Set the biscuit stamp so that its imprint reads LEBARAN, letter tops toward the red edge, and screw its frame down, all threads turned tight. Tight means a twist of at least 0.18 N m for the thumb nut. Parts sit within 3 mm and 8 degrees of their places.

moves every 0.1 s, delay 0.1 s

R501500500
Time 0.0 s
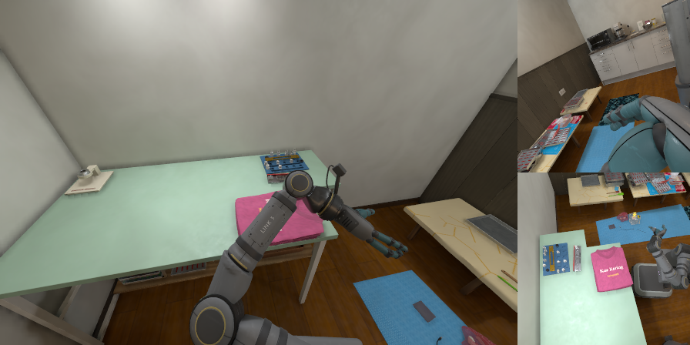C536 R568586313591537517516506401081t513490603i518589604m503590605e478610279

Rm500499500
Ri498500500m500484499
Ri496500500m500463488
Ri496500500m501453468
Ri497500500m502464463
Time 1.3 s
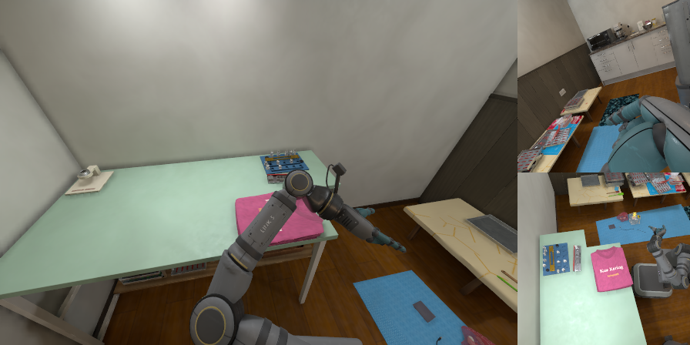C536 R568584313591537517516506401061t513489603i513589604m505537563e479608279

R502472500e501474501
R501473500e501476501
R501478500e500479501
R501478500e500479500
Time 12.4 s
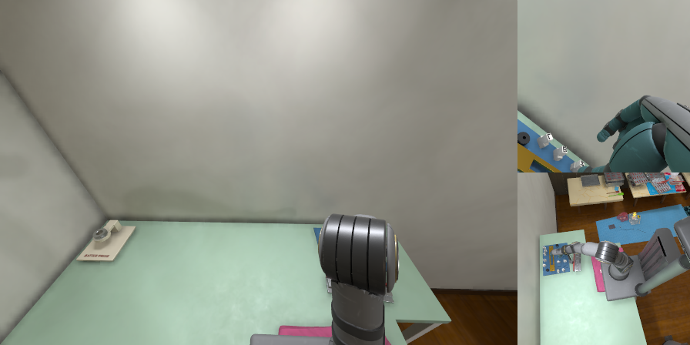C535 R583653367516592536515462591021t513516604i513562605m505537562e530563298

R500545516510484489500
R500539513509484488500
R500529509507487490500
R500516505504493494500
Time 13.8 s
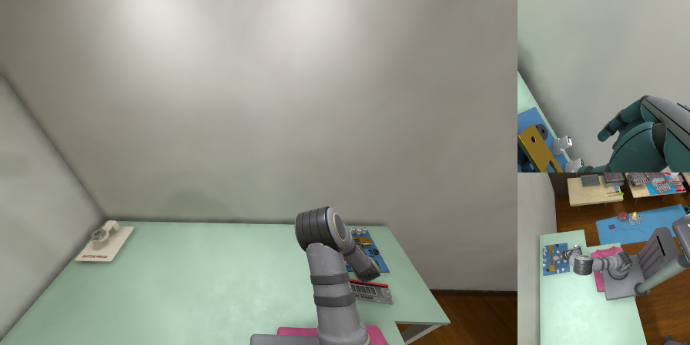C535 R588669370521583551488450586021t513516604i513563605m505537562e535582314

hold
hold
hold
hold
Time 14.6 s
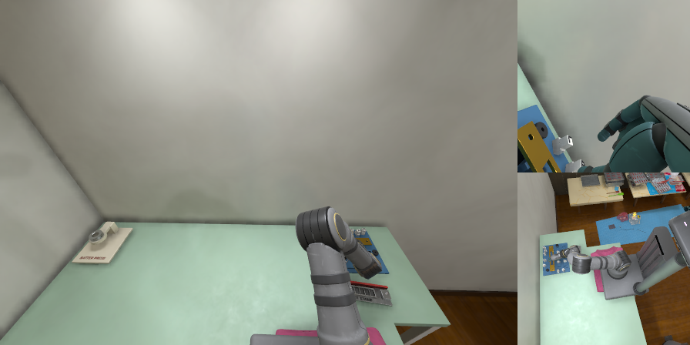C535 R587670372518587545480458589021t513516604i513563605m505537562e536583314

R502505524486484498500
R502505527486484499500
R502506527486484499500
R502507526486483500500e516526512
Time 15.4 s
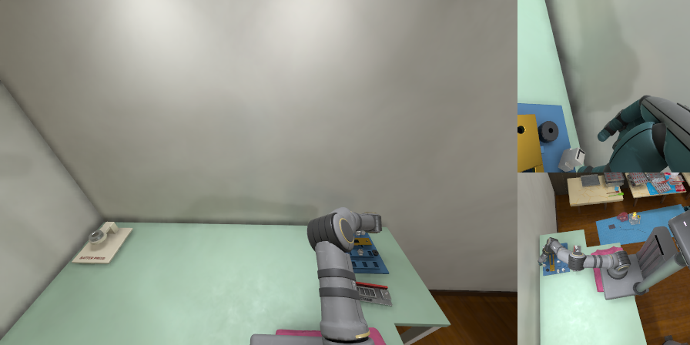C536 R587677387506599516441490580021t513516604i513563605m505537562e548600318

R500510507488483503500
R500508503489484503500
R500505501493489502500
R500502500497495501500
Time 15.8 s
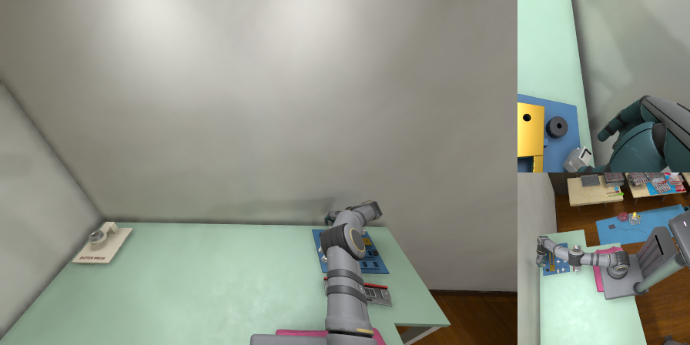C536 R588681389501600501425500567021t513516604i513563605m505537562e559612318

hold
hold
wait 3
R500499501
hold
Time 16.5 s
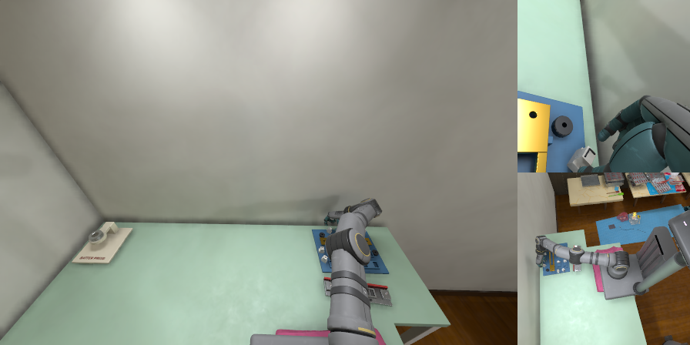C536 R587681389500600500424500565021t513516604i513563605m505537562e559613318

hold
hold
R500505501500501500500t500503500i500497500
R500510502500502500500t500505500i500495500
R500512502500503500500i500495500
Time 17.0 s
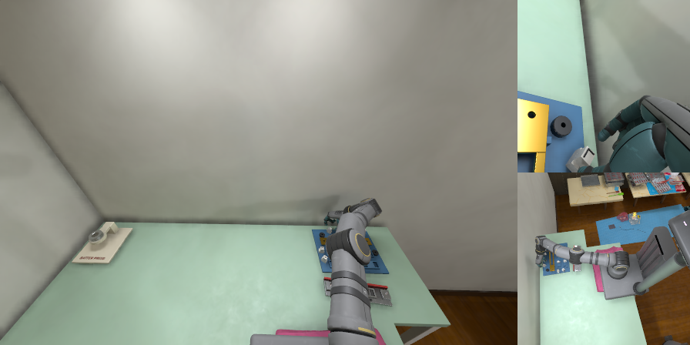C536 R587682389500600500424500565019t513517604i513561605m505537562e560614318

R501511502500503500500t500504500i500495500
Rt500504500i500494500
R500503501500501500500i500494500
Rt499504500i500494500
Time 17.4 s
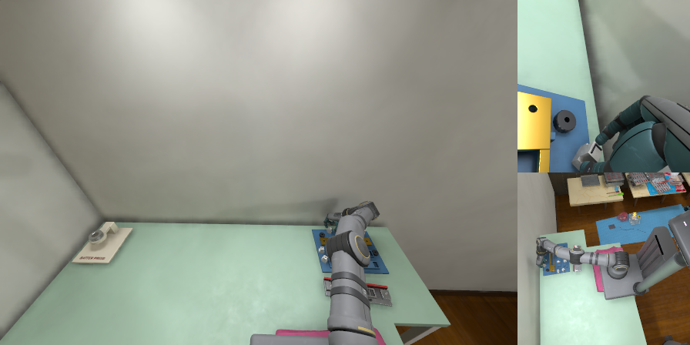C536 R587685390500600500426500568011t513522604i513555606m505537562e560615318

Rt499504500i500494500
Rt500504500i501494500
R500497500t500501500
R500488500t501504499i501495498
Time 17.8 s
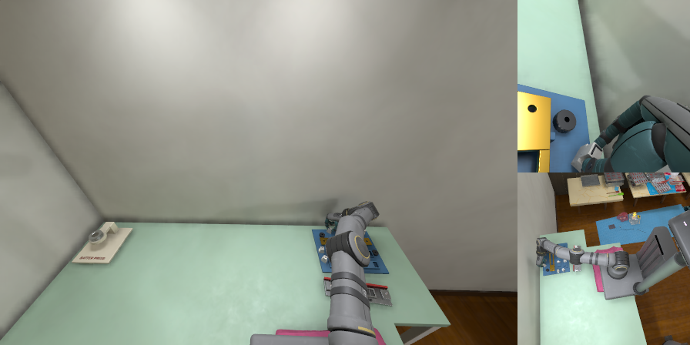C536 R587685390500600500427500568006t513525605i513550606m505537562e560615318

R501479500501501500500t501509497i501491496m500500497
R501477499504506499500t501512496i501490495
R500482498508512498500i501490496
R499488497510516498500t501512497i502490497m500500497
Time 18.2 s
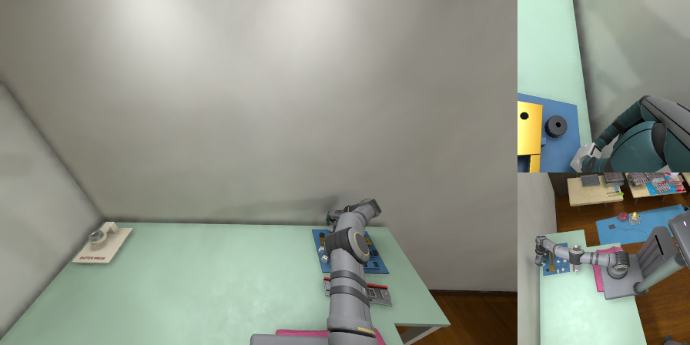C536 R588679390501600503430498571004t513526604i513548605m505537560e555607319

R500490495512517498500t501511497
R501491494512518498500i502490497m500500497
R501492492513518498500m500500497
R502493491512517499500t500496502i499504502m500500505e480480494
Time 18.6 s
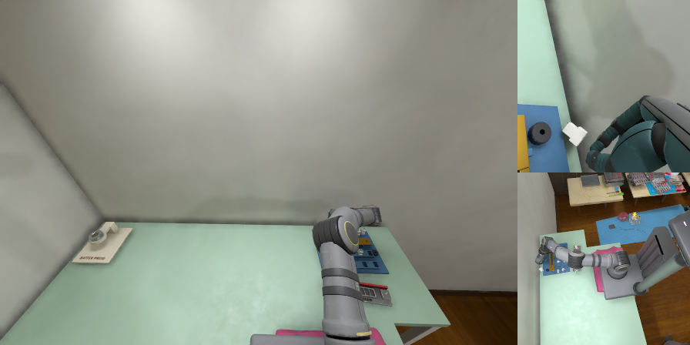C536 R588675389506598518447488584000t513533603i515542603m505537557e545596317

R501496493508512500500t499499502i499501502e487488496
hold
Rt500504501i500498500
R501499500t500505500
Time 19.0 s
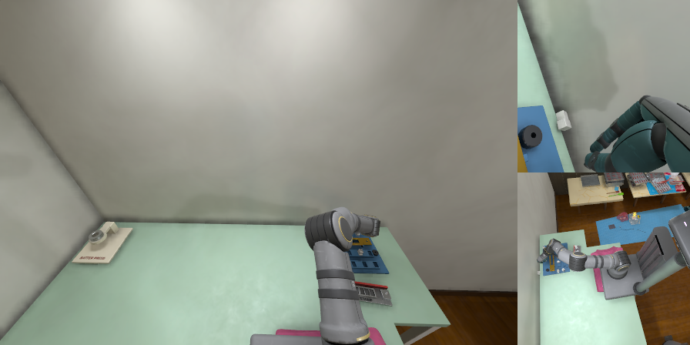C535 R589672389509596526460480589000t513531604i514544606m505537562e542591318

R500500500t500503500i500501500
R498500501500495498500t500495499i499508500
R495501502499489494500t500489499i499513500
R492501504499483491500t500484499i498520500
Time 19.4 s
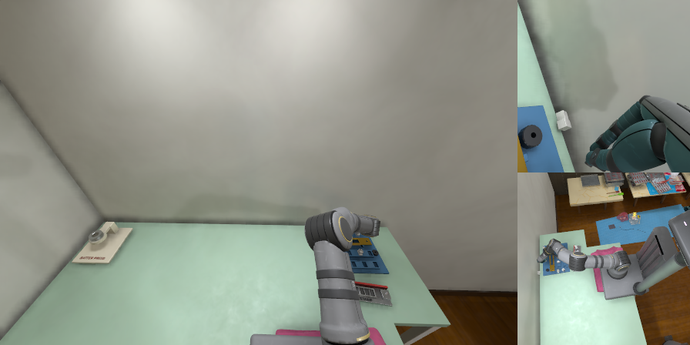C536 R588674387510596526456480587000t513531605i514546606m505537562e542593316

R490502504499481491500t500482500i499518499
R489503505500481491500
R488503505500482491500t500493500
R486503506501482490500i500502500
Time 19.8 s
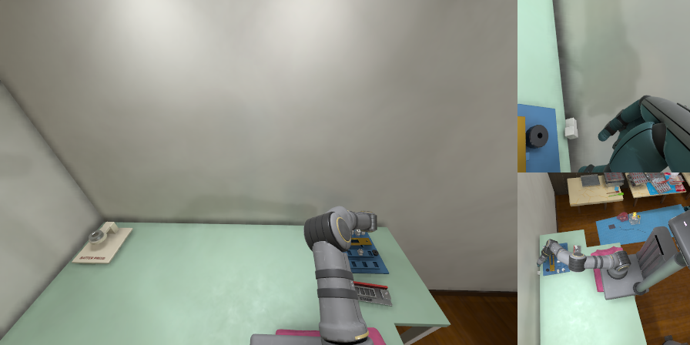C536 R584674389515595529434488574025t513513604i512566605m505537562e541595317

R484503507502481491500
R483505508503481491500
R483505508503481491500
R485507508503481491500
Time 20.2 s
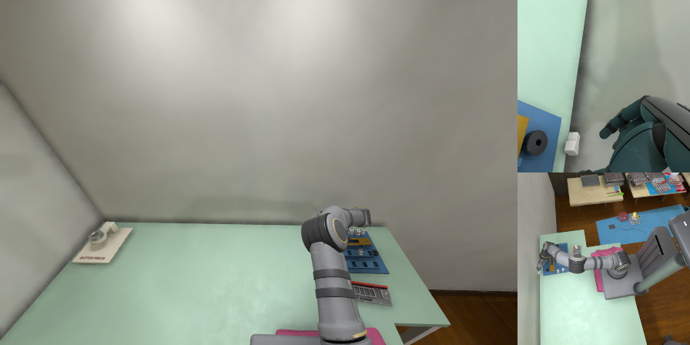C536 R578676392519592535417495556027t512512604i512567605m505537562e540598318

R487508507504481492500
R491509506505482492500
R495510505506482492500
R499511505505485494500
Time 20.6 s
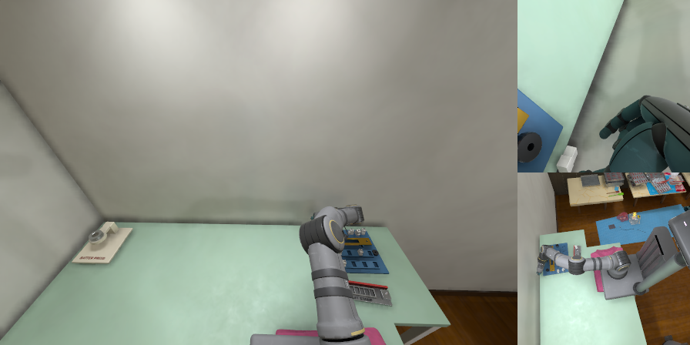C536 R574679395519587545406503534027t512512604i512567605m505537562e540602319

R501513505503490497500
R502510504501495498500
R501505502501498499500
hold
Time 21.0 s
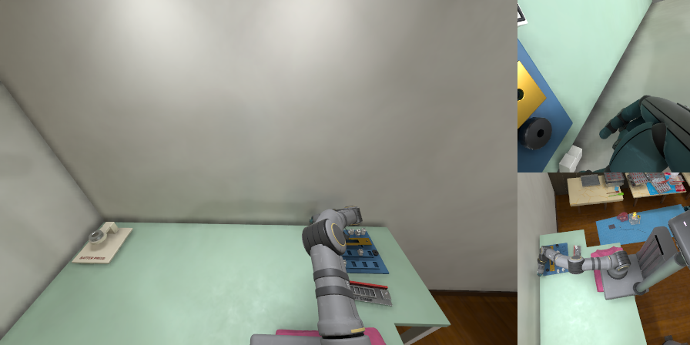C536 R574683397517585550403507522027t512512604i512567605m505537562e543606320

hold
R501504501
R502508503
R502511505
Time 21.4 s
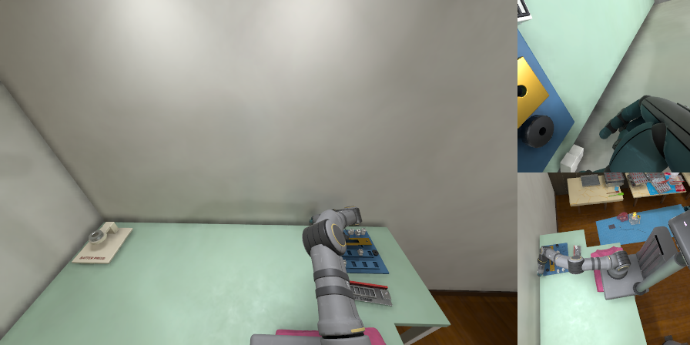C536 R574684397517585550403507522027t512512604i512567605m505537562e544607320

R502511506
R502512506
R502511506500499500500
R502510505
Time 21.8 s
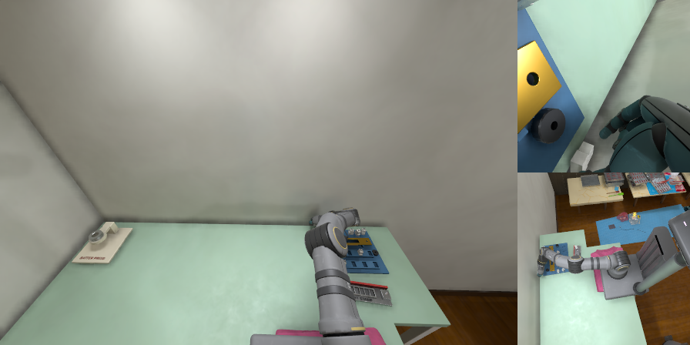C536 R574689399517585550403507522027t512512604i512567605m505537562e546612320

R502509505
hold
hold
hold
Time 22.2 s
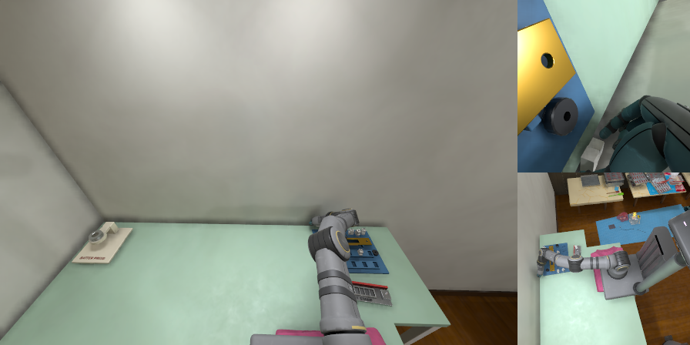C536 R575692401517585550403507521027t512512604i512567605m505537562e548614320

Rt500503500i500497500
Rt500506500i500495500
R501500500
Rt500504500i500495500
Rt500504500i500495500
